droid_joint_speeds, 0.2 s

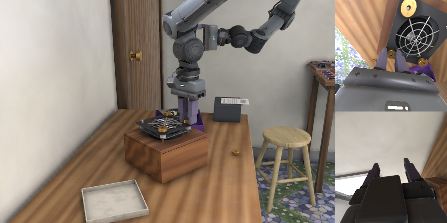R joints 20 43 -75 116 51 -18 117, 505 -100 345, 95 33 0, 0 0 -100, 70. L joints 67 49 -98 99 -67 -18 19, 415 271 153, 0 0 -100, 88 -47 0, 25. Torso joints 609. Base. Camera 220 1211 508, 25 -91 -33, -97 -26 -2

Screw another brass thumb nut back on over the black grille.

[0.00, 0.00, 0.00, 0.00, 0.00, 0.00, 0.00, 0.26, 0.25, -0.03, -0.36, 0.04, 0.16, 0.11, -1.99, 1.00, -0.001, 0.000, 0.000, 0.00]
